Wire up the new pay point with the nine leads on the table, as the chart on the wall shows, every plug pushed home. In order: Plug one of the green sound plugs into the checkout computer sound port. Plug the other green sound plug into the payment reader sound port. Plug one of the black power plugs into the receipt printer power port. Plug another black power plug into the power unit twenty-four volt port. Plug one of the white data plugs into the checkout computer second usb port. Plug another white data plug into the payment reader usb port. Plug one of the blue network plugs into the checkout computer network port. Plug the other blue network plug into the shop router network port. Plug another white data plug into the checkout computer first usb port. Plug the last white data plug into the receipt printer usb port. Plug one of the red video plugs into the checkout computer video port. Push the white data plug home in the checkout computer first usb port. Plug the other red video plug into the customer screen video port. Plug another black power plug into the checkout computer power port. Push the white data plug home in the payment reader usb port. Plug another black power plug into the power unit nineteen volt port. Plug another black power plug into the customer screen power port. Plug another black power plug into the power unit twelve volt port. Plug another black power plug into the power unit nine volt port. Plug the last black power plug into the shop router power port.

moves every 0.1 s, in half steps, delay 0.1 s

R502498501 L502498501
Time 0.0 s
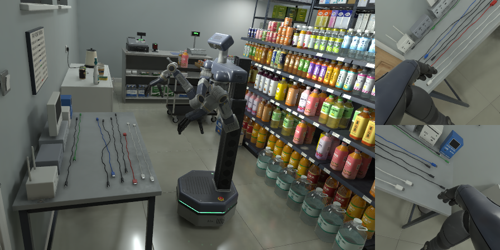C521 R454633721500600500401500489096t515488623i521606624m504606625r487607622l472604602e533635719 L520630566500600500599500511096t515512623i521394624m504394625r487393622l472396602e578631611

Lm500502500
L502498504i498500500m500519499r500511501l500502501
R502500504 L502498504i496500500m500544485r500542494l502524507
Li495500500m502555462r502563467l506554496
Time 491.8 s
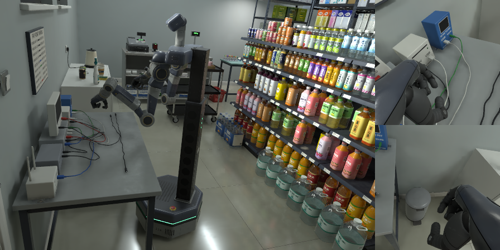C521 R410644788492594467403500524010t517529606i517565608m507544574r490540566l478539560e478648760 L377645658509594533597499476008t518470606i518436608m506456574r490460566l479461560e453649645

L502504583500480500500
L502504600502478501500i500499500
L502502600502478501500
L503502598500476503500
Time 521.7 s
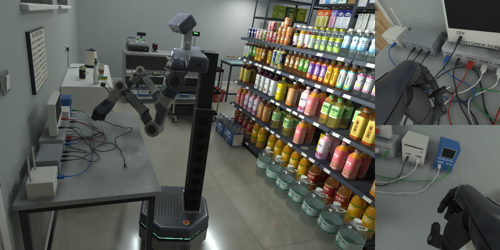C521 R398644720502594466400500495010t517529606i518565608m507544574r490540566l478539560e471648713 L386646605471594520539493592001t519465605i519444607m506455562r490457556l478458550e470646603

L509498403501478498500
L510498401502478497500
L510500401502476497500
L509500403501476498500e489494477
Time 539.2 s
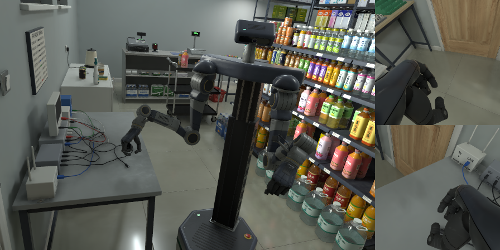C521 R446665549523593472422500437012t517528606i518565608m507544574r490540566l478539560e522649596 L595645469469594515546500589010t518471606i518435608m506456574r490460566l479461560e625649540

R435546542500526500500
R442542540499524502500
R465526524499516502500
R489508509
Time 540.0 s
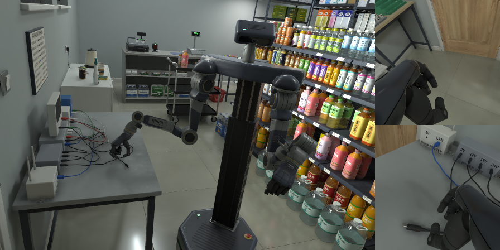C521 R432675558517593468412500453012t517528606i518565608m507544574r490540566l478539560e520649595 L595645469469594515546500589010t518471606i518435608m506456574r490460566l479461560e625649540

R524514490500486500500
R543530482501472498500
R539538484501472498500
R527538490500482500500
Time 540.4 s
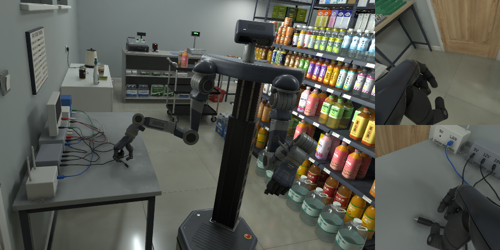C521 R439681555522593472420501440012t517528606i518565608m507544574r490540566l478539560e522649596 L595645469469594515546500589010t518471606i518435608m506456574r490460566l479461560e625649540

R514532495499492502500
R506524499
R503516502
Rt499504501i500496500
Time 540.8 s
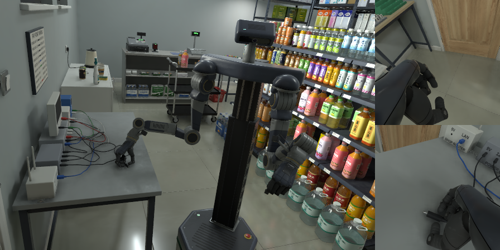C521 R440685554522593472422499437011t518529605i518565607m507544574r490540566l478539560e523649597 L596645469469594515546501589010t518471606i518435608m506456574r490460566l479461560e625648540

Ri500496501
Ri500496501
Rt499503501i500496501
Ri500496501
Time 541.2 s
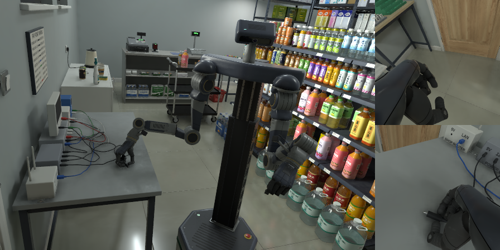C521 R440685554521593472422499437006t518532605i518561607m507544574r490540566l478539560e523649597 L595645469469594515546501589010t518471606i518435608m506456574r490460566l479461560e625648540

Rt499502501i500496501
Rt499502501i500496501
Rt499503501i500496501
Rt499501500i500498499
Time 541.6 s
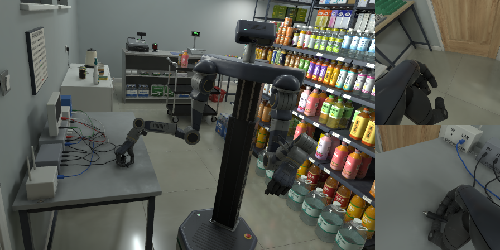C521 R440685554521593472422499437002t518534605i518557607m507544574r490540566l478539560e523649597 L595645469469594515546501589010t518471606i518435608m506456574r490460566l479461560e625648540

Rt501509496i502492495m500500498r500500497l501501498
Rt501515492i503486491m500500497
Rt501517491i503485490m500500497r500500497l501501497
R502506504t501517491i503484491m500500497r500500497
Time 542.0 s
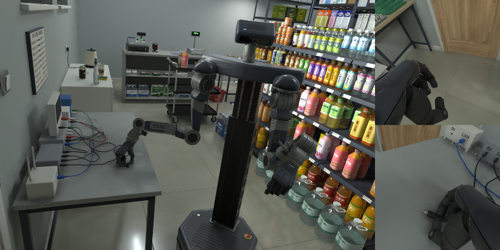C521 R440685554522593472422499437000t519536604i519556606m507544571r490540563l479540557e523650597 L595645469469594515546501589010t518471606i518435608m506456574r490460566l479461560e625649540

R502494504t501517492m500500497r500500497l500500498
R500470503501500498500m500500497r500500497l500500498
R500438503t501515492i503485492m500500497r500500497l500500498
R502418501t501511494i502489494m500500497l500501498
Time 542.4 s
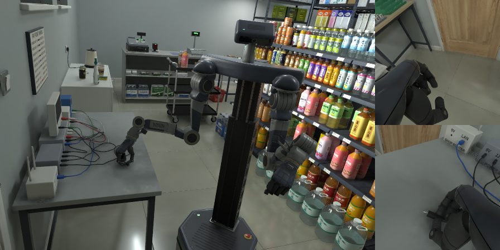C521 R440679554522593472422500437000t518536605i519556607m507544568r490540560l479540555e522649596 L595645469469594515546500589010t518471606i518435608m506456574r490460566l479461560e625649540

R502412501t501507496i502492496m500500497r500501497l500501498
R502434501t501510495i501490494m500500497l500501498
R500468500t501512493i500488493m500500497l500501498
Rt501511494i501489494m500501498r499501498l500501498
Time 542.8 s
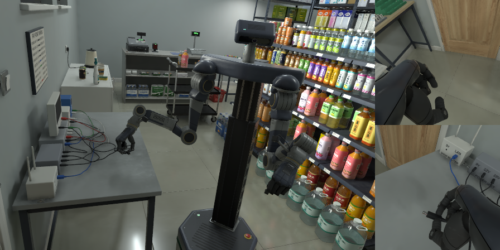C521 R441665554522594472422500437000t518535605i519556607m507544564r490541557l478541552e518648594 L595645469469594515546501589010t518471606i518435608m506456574r490460566l479461560e625649540

Rt501507496i501493496m500501498
hold
Rt503508496r500502499
hold
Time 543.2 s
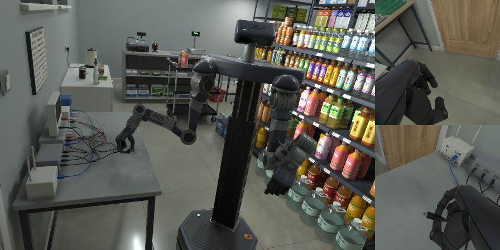C521 R441665554523593472422500437000t518535605i519556607m507545562r490542556l478542551e518648594 L595645469469594515546500589010t518471606i518435608m506456574r490460566l479461560e625649540

hold
hold
hold
hold
